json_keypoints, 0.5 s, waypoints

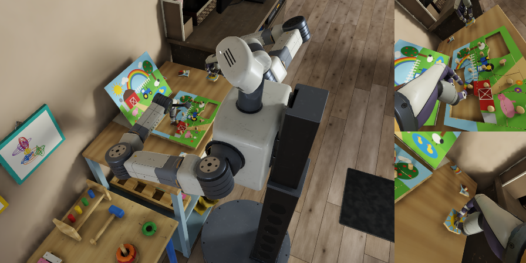R 421 -574 52, 4 0 -100, 100 0 4, 1, tips 15 35 124, 16 57 125, 6 44 69, -10 40 61, -20 39 55. L 458 -198 59, 2 -4 -100, -36 93 -4, 8, tips 15 -31 124, 15 -63 126, 7 -44 66, -10 -40 58, -22 -39 53. Base. Camera -130 685 1108, 31 -59 -74, -91 -42 -5
{"right": {"points": [416.1, -573.3, 172.3, 410.5, -573.5, 52.0, 431.3, -573.6, 52.8], "thumb": [15.1, 34.8, 123.8], "index": [16.0, 57.1, 124.8], "middle": [5.9, 44.1, 69.1], "ring": [-9.5, 40.1, 61.0], "little": [-20.5, 39.0, 55.2]}, "left": {"points": [455.7, -193.7, 179.2, 452.8, -185.0, 58.7, 462.8, -210.9, 59.8], "thumb": [15.1, -30.8, 124.0], "index": [15.1, -63.1, 125.6], "middle": [6.6, -44.0, 66.4], "ring": [-9.9, -40.3, 58.2], "little": [-21.5, -39.3, 52.8]}, "base": [0.0, 0.0, 0.000]}

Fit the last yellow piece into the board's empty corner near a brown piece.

{"right": {"points": [443.2, -440.0, 202.4, 437.2, -440.2, 82.1, 457.2, -440.1, 82.8], "thumb": [16.0, 45.0, 120.6], "index": [17.0, 48.1, 121.4], "middle": [6.0, 44.2, 64.2], "ring": [-9.5, 40.7, 57.6], "little": [-20.5, 39.6, 52.3]}, "left": {"points": [547.2, -107.0, 189.2, 543.5, -98.2, 68.7, 556.2, -124.1, 69.9], "thumb": [15.3, -30.5, 124.9], "index": [15.3, -63.8, 125.6], "middle": [6.6, -43.5, 73.3], "ring": [-9.9, -40.0, 63.6], "little": [-21.2, -38.9, 57.3]}, "base": [0.0, 0.2, 0.000]}
